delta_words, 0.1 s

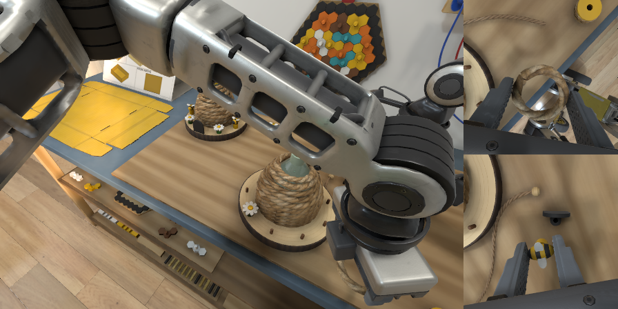R 296 333 319, -12 99 12, 66 0 75, 28. L 181 318 117, 26 97 0, 2 0 -100, 62. Base. Head 10 42. Camera 421, 0 67 74, 100 0 0

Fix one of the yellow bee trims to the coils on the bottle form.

R left 55 up 3 near 26 ccw 22 tipleft 1 close 8 L left 30 up 17 near 2 tipaway 0 close 6 B500500500
